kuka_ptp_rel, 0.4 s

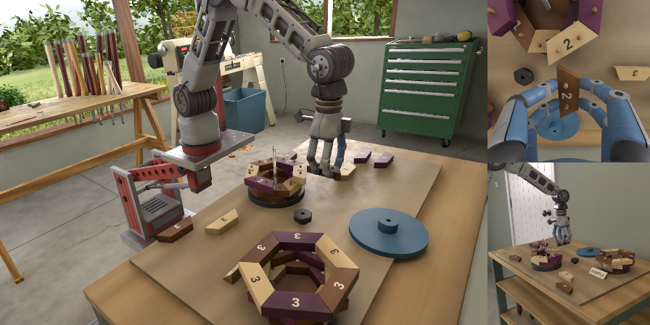R joints 9 32 93 0 55 -101, 872 -96 112, 0 0 -100, -3 100 0, 27, tips 18 -21 146, 18 22 146, -18 21 146, -18 -21 145. Torso joints 382. Base. Camera 1175 -736 472, -61 67 -43, 76 64 -8

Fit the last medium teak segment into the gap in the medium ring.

PTP_REL {A1 5.18, A2 -2.84, A3 3.48, A4 0.10, A5 -0.63, A6 -42.19}
GRIP(12.3)
